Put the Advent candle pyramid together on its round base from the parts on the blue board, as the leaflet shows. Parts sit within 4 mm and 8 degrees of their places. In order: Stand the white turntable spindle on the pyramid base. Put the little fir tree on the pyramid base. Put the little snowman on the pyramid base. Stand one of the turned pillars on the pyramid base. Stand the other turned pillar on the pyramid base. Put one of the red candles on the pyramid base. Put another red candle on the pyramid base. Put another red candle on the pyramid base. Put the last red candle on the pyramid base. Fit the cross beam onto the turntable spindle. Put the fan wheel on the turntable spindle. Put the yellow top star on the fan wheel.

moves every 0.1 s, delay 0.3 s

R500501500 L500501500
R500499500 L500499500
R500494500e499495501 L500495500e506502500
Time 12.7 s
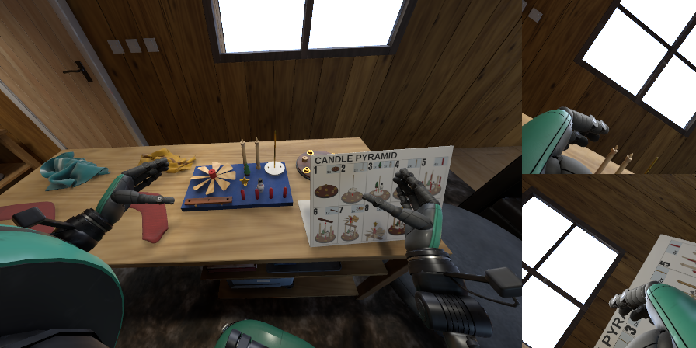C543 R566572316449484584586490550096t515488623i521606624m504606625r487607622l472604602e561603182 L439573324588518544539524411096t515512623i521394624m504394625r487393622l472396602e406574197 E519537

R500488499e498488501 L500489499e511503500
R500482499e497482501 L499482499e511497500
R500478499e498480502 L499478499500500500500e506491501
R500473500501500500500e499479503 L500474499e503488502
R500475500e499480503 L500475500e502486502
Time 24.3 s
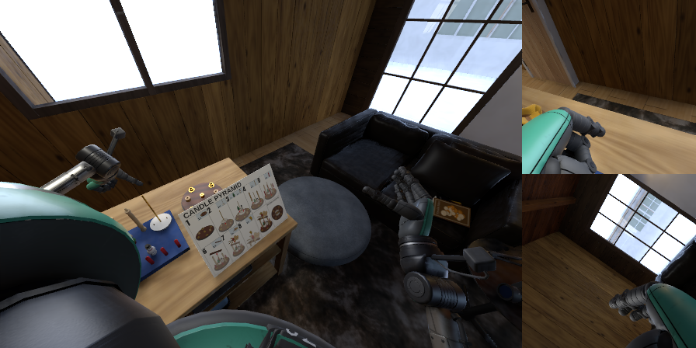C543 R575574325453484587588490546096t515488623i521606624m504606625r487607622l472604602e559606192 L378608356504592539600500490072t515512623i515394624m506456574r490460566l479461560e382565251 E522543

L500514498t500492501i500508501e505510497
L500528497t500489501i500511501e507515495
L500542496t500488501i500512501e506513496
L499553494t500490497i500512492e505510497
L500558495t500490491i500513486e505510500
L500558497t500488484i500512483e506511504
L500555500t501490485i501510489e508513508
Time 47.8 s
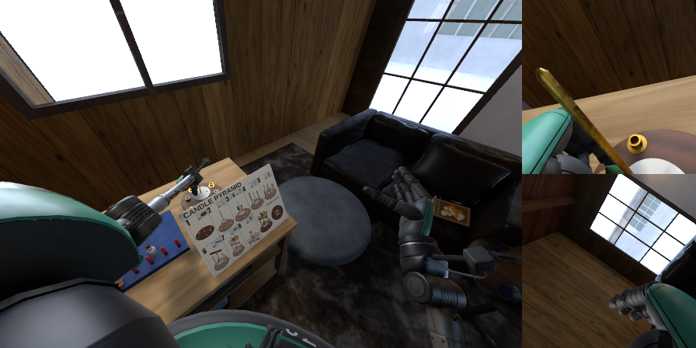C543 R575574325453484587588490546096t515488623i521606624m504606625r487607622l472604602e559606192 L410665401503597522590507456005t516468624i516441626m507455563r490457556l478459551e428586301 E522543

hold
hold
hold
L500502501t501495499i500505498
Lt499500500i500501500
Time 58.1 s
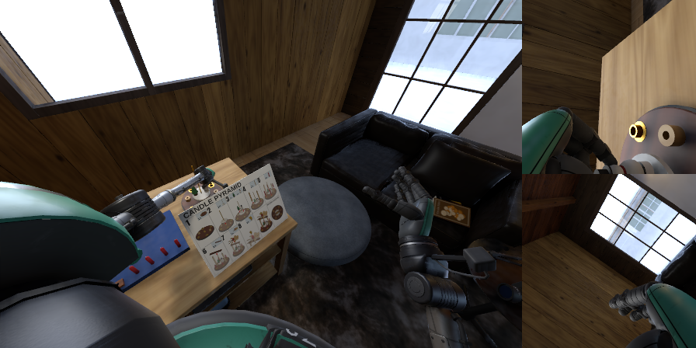C543 R575574325453484587588490546096t515488623i521606624m504606625r487607622l472604602e559606192 L425663406451587509481500402007t516470624i516439625m507455563r490457556l478458551e429584304 E522543

L500505501
hold
L500503500
hold
L500502501
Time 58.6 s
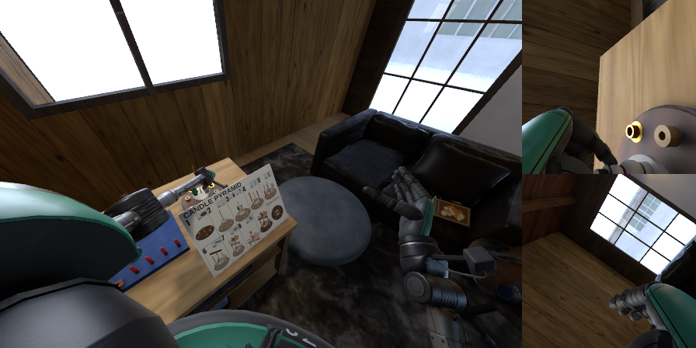C543 R575574325453484587588490546096t515488623i521606624m504606625r487607622l472604602e559606192 L425665406451587509481500402007t516469624i516439625m507455563r490457556l478458551e432584305 E522543

hold
hold
hold
hold
hold
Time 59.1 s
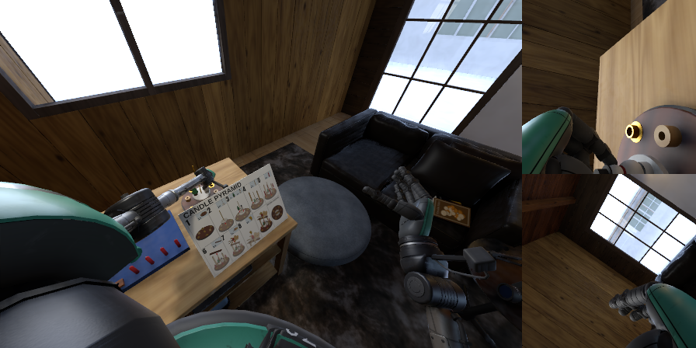C543 R575574325453484587588490546096t515488623i521606624m504606625r487607622l472604602e559606192 L425665406451587509481500402007t515469624i516439625m507455563r490457556l478458551e432584305 E522543

hold
L500502500t501495499i501505499
Lt500501500i500499500
hold
Lt500502500i500499500
Lt500502500i499498500
Lt500503500i499497500
L500501501t500506500i500492500m500501504r500501504l500500502
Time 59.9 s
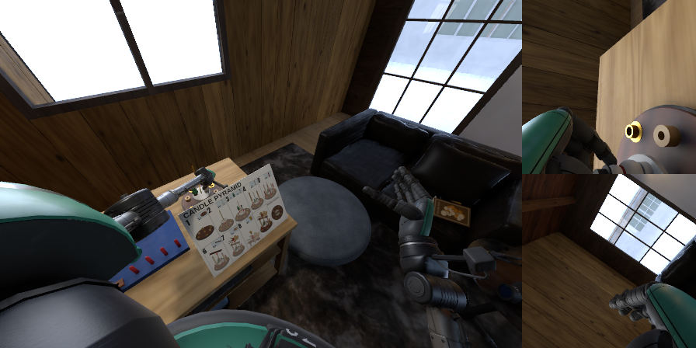C543 R575574325453484587588490546096t515488623i521606624m504606625r487607622l472604602e559606192 L425665406451587509481500402010t515471624i516437626m507455563r490457556l478458551e432584304 E522543

Lt500504500l501502505
Lt500503500m500502505r501503504l501503506
Li500499500m499500506r500501505l500501503
Lm499500506r500501505l500500502
Lm500499505l500500502
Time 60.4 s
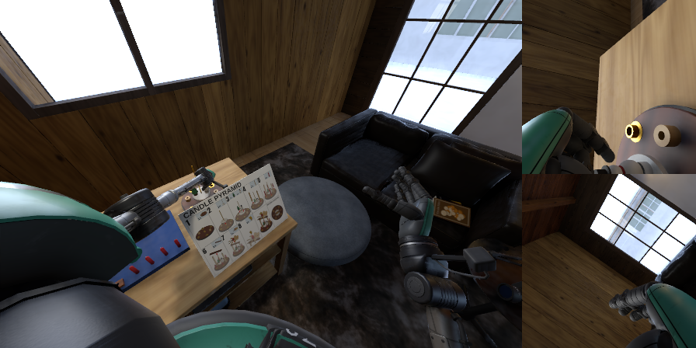C543 R575574325453484587588490546096t515488623i521606624m504606625r487607622l472604602e559606192 L425665406451587509481500402018t515476624i516430626m507456567r490458560l478459554e432584304 E522543

L501495501
L502483501r500500501
L504471503500499499500r500500501l501500501
L506463506501497499500i499502500l501501502
L509456509503493497500t500497500i500504499l501501501
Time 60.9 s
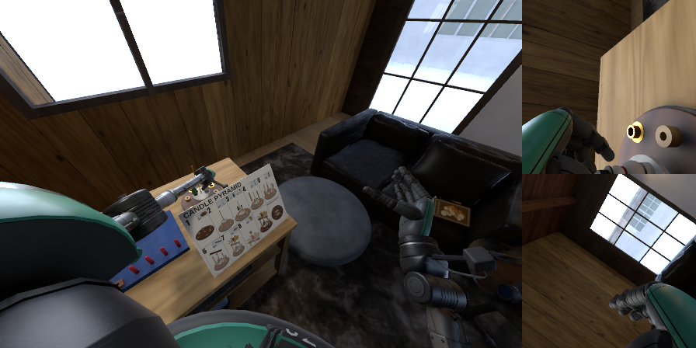C543 R575574325453484587588490546096t515488623i521606624m504606625r487607622l472604602e559606192 L426662406451587509481500402019t515477624i516429626m507456574r490460565l478460558e429584303 E522543

L510451510504488495500t501493499i501508498m500500499r500500499l500500499
L507452506505485494500t500499500i500501500m499500500r500499500l501500500
L502457498506483493500r500500501l500500501
L497464490507483493500i499496501m500500501r500500501l500500501
L492470485507482493500
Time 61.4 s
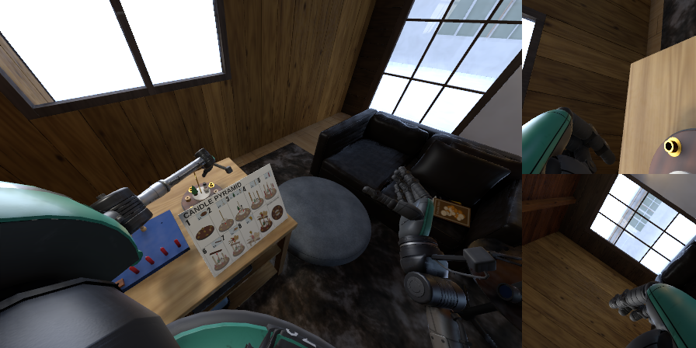C543 R575574325453484587588490546096t515488623i521606624m504606625r487607622l472604602e559606192 L430639409456589507497507400012t516473624i516435625m506456573r490460565l479461559e422581303 E522543

L489476482506482493500
L486481479506482493500e480497488
L484485477506482493500
L482487475506482493500
L479490473506482493500
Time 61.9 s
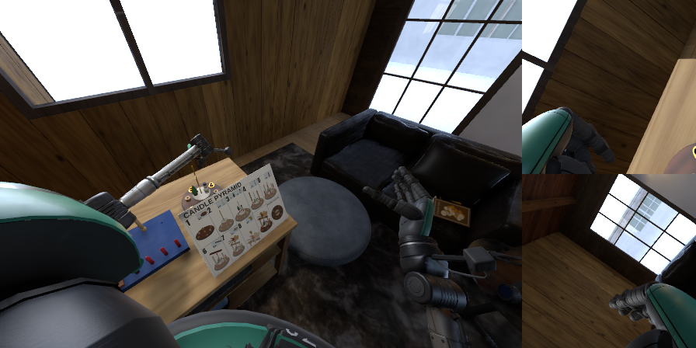C543 R575574325453484587588490546096t515488623i521606624m504606625r487607622l472604602e559606192 L427624403465593507526517405017t515476624i515431626m506456574r490460567l478461560e416581299 E522543

L476493472506482493500
L474496471506482493500
L473498471506482493500
L471500470506482493500
L470502470506482493500e481496475
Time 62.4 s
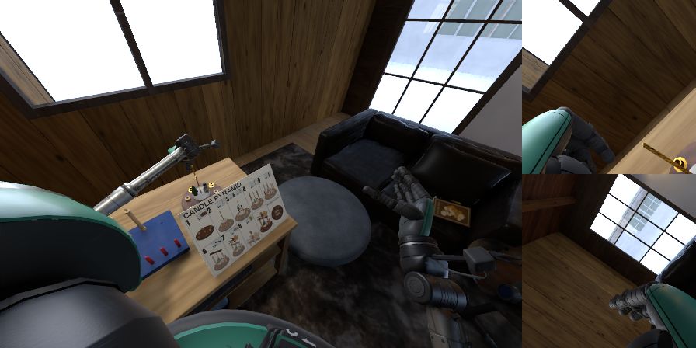C543 R575574325453484587588490546096t515488623i521606624m504606625r487607622l472604602e559606192 L418618389475596509556522420017t515476624i515431626m506456574r490460567l478461560e405580290 E522543

L468505469506482493500
L467507469506482493500
L465509469506482493500
L464510470506482493500
L463513470506482494500e498506468
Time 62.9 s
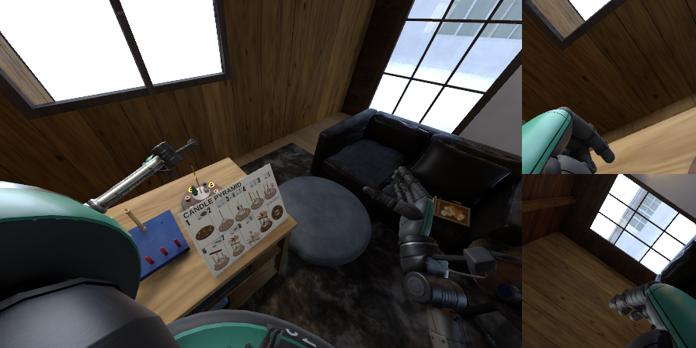C543 R575574325453484587588490546096t515488623i521606624m504606625r487607622l472604602e559606192 L403617374484598515580522444017t515476624i515431626m506456574r490460567l478461560e396579276 E522543

L463515470506482494500e500507469
L462517471506482494500e503508470
L462520473507482493500e506510473
L462522476507482493500e508509477
L463526478506482494500e509509482
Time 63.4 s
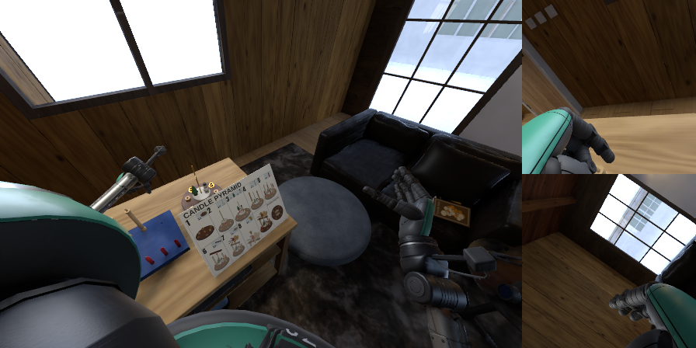C543 R575574325453484587588490546096t515488623i521606624m504606625r487607622l472604602e559606192 L385623359491597523596515475017t515476624i515431626m506456574r490460567l478461560e394583259 E522543

L467529483506483494500e510509490
L473532490506485494500e511510498
L482530498505488496500e509509505
L492525503503493498500
L498517504501497499500
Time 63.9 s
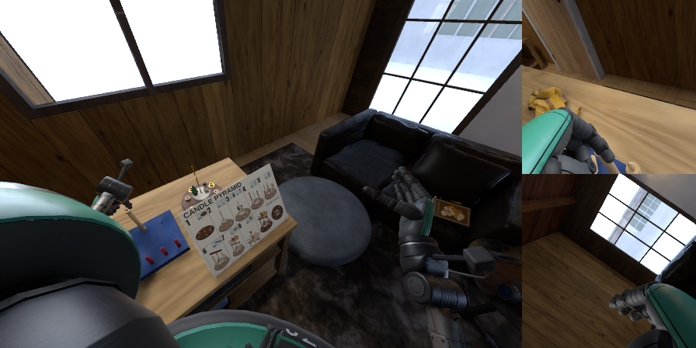C543 R575574325453484587588490546096t515488623i521606624m504606625r487607622l472604602e559606192 L367635348494595532600504507017t515476624i515431626m506456574r490460567l478461560e398589248 E522543

hold
L500502501
hold
hold
L500505502
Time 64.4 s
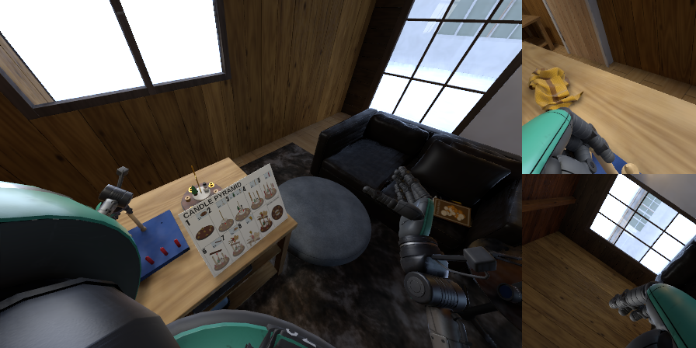C543 R575574325453484587588490546096t515488623i521606624m504606625r487607622l472604602e559606192 L363644349495594535599500516017t515476624i515431626m506456574r490460567l478461560e402592251 E522543

L500511505500499501500
L500516507
L500516507
L500515505
L499513504t500499500i500501500
L499510503t500494500i500506500
